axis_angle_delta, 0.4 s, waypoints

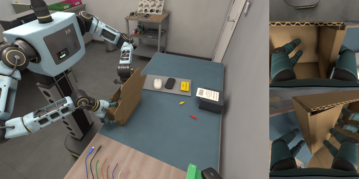R 414 -117 859, 39 42 -82, 7 87 48, 74, tips 19 -43 131, 19 46 130, -19 34 131, -19 -34 131. L 417 59 820, 1 6 -100, 10 99 6, 67, tips 18 41 131, 19 -42 131, -19 -41 131, -19 41 131. Base. Camera 724 -505 1467, -32 67 -67, 92 38 -6

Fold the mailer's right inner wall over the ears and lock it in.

right position: 0.8 -0.3 -0.7; rotation: -0.77 -0.57 -0.29 17.0; gripper: 7.2; thumb: 0.0 0.0 0.0; index: 0.0 -0.1 0.0; middle: 0.0 -0.4 0.0; ring: 0.0 0.8 0.0
left position: 0.0 0.2 -0.6; rotation: 1.00 -0.05 0.05 1.2; gripper: 6.5; index: 0.0 0.1 0.1; middle: 0.0 0.0 0.1; ring: 0.0 0.0 0.0
base: 0.0 0.0 0.0
